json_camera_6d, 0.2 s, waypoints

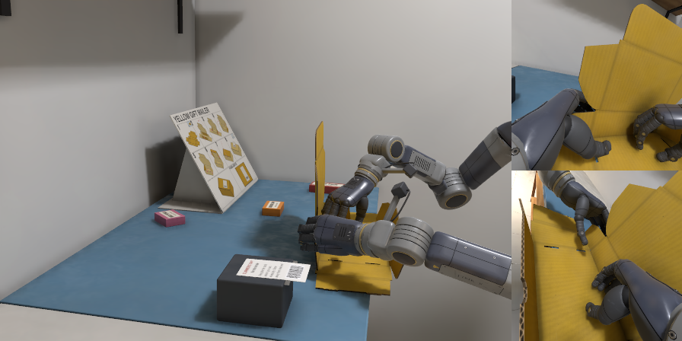R 212 150 1273, -12 98 13, -79 -2 -61, 30, tips 15 24 124, 21 69 126, 4 70 125, -13 70 122, -27 72 109. L 149 139 1151, -8 31 95, 95 32 -3, 60, tips 15 -9 124, 21 -84 125, 4 -85 125, -12 -85 122, -27 -87 109. Base. Camera 1253, 1 -98 -21
{"right": {"position": [0.212, 0.150, 1.273], "rotation": [0.598, 0.175, -0.782, -0.792, -0.015, -0.610], "gripper": 0.030, "thumb": [0.015, 0.024, 0.124], "index": [0.021, 0.069, 0.126], "middle": [0.004, 0.070, 0.125], "ring": [-0.013, 0.070, 0.122], "little": [-0.027, 0.072, 0.109]}, "left": {"position": [0.149, 0.139, 1.151], "rotation": [0.307, -0.896, 0.320, 0.949, 0.315, -0.026], "gripper": 0.060, "thumb": [0.015, -0.009, 0.124], "index": [0.021, -0.084, 0.125], "middle": [0.004, -0.085, 0.125], "ring": [-0.012, -0.085, 0.122], "little": [-0.027, -0.087, 0.109]}, "base": [0.000, 0.000, 0.000]}

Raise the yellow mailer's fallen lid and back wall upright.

{"right": {"position": [0.212, 0.162, 1.276], "rotation": [0.600, 0.174, -0.781, -0.791, -0.018, -0.611], "gripper": 0.037, "thumb": [0.012, 0.018, 0.126], "index": [0.021, 0.069, 0.126], "middle": [0.004, 0.070, 0.126], "ring": [-0.013, 0.070, 0.122], "little": [-0.028, 0.072, 0.109]}, "left": {"position": [0.148, 0.147, 1.159], "rotation": [0.430, -0.825, 0.367, 0.889, 0.458, -0.014], "gripper": 0.060, "thumb": [0.015, -0.009, 0.124], "index": [0.021, -0.083, 0.125], "middle": [0.004, -0.085, 0.125], "ring": [-0.013, -0.085, 0.122], "little": [-0.027, -0.087, 0.109]}, "base": [0.000, 0.000, -0.001]}
